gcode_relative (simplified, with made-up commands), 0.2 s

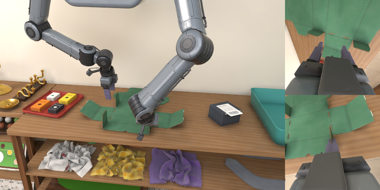R 34 -170 917, 75 -1 -67, -1 -100 0, 2. L 162 61 995, 27 0 -96, -96 1 -27, 62. Base. Camera -966 -308 1544, 89 16 -43, 18 -98 1

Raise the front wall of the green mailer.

T1 G91 G1 X6.5 Y-0.8 Z5.6 A0.0 B5.9 C-0.1 S0.0
